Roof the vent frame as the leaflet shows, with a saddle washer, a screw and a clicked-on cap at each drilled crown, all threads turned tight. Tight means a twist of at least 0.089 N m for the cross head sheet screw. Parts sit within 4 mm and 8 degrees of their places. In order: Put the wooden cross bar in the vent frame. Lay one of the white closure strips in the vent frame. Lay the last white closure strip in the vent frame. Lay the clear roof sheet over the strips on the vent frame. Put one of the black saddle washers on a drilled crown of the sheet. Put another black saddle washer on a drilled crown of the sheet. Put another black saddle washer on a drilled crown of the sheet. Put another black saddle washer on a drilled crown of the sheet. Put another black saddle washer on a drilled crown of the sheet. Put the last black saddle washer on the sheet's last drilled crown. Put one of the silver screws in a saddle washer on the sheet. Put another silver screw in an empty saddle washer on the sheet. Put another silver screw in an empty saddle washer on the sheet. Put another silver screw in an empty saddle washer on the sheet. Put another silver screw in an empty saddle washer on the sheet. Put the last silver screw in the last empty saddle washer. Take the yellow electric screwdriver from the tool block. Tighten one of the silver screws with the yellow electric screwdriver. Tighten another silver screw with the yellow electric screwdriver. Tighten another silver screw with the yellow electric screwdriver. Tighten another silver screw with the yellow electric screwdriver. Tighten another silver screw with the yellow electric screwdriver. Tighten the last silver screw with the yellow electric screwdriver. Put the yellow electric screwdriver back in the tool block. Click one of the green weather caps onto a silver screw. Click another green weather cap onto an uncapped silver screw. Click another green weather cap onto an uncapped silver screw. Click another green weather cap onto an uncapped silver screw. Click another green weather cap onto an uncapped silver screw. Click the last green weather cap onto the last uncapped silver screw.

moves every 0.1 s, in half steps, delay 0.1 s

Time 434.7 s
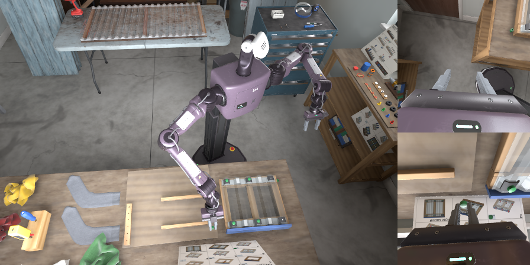C555 R528827327509587451598500518016e468735406 L684802471507593463401501486062e668728569

R604498517501476499500
R603498519500476500500
R604498520500476500500
R604500520500476500500
R603498519499474499500
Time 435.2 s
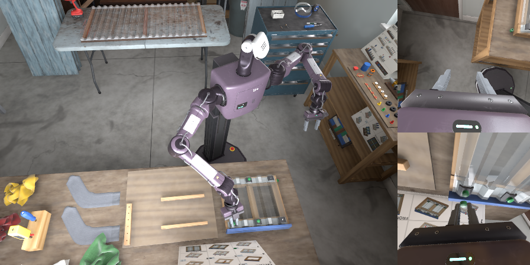C555 R560828332521587455590500543016e484737396 L684802471506593463401501486062e668728569

R603498519499474499500
R604498520500474500500
R604498520500476500500e577502479
R603498519499476499500
R603496519499474499500
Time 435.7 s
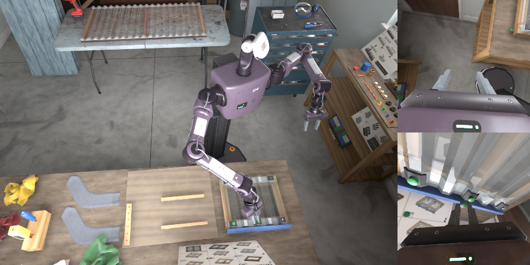C555 R586828336531587461579500562016e498739392 L684802471506593463401501486062e668729569

R600498522500474500500
R598498520500476500500
R594498519501478499500
R581498518501480499500
R557498512499486499500
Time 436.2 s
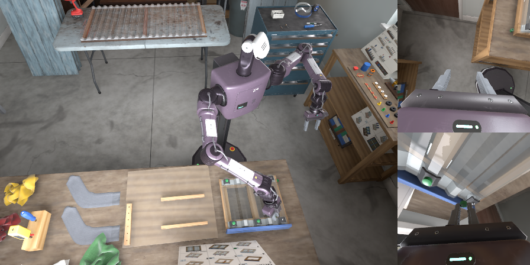C555 R616828342539587470561500579016e523741390 L684802471506593463401501486062e668729569

R534498507499492499500
R513498504
R500498503500498500500
hold
hold
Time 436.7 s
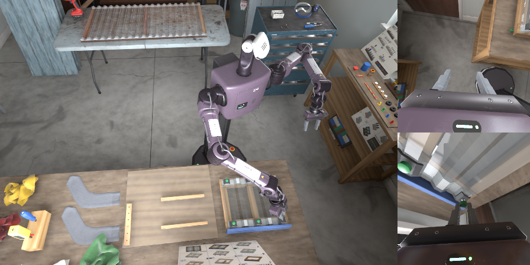C555 R621828343541587471558500582016e527741391 L684802471506593463401501486062e668729569

hold
hold
R494498500
hold
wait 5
R503502497
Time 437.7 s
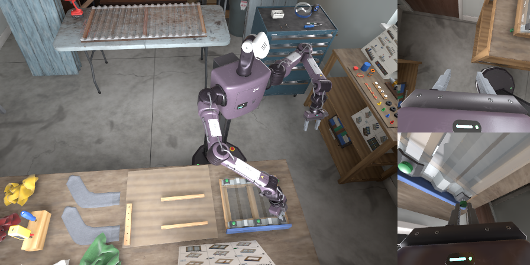C555 R620828343541587471558500582016e527741391 L684802471506593463401501486062e668729569

R508508491
R512512490
R514512488
R510510493
R506510497
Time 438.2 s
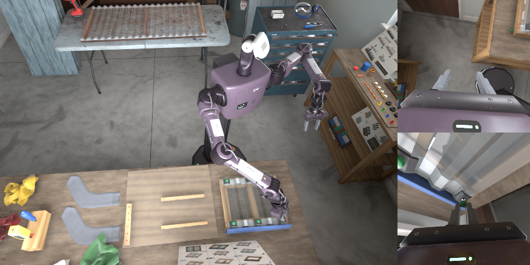C555 R624831340541587471558500582016e533743393 L684802471506593463401501486062e668729569

R500510500
R499510501
R497510500
R496510502
R496510502
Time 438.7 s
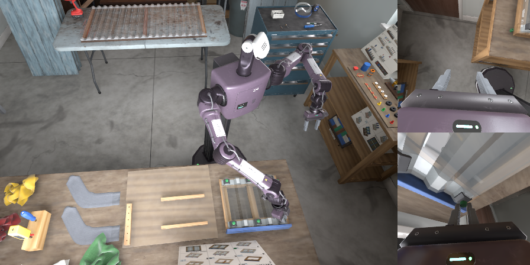C555 R625834340541587471558500582016e535745394 L684802471506593463401501486062e668729569

R496512502
R496514502
hold
hold
R497508500
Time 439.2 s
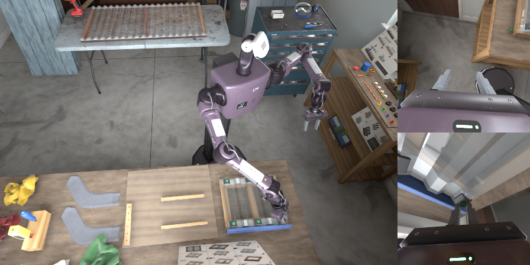C555 R625834340541586471558500582016e535745394 L684802471506593463401501486062e668729569

R497504500
R497500500
R497496500
R497494500
hold
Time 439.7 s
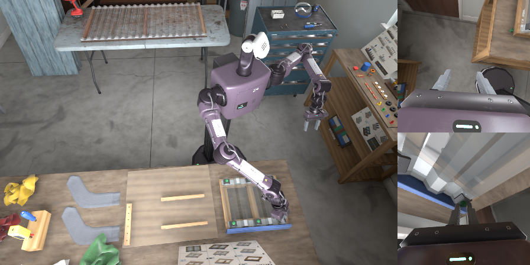C555 R625834340540587472558500582016e535745394 L684802471506593463401501486062e668729569

hold
R497494500499500499510
R497494500499500499507
hold
hold
hold
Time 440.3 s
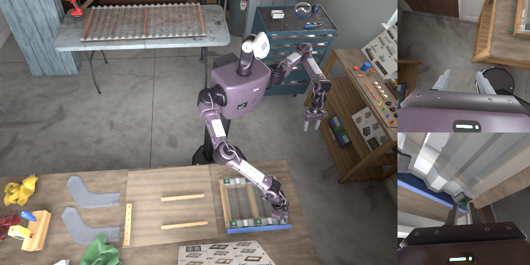C555 R625833339541586471558500582026e535744393 L684802471506593463401501486062e668729569

hold
hold
R497500503
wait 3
R496486502
R497474503500500500540
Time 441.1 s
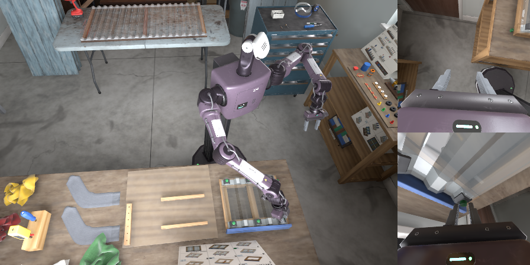C555 R625834340541587471558500582023e535745393 L684802471506593463401501486062e668729569

R500460503500500500540
R505452510500500500540
R515448525500500500540
R530446541500500500540
R540444554500500500532
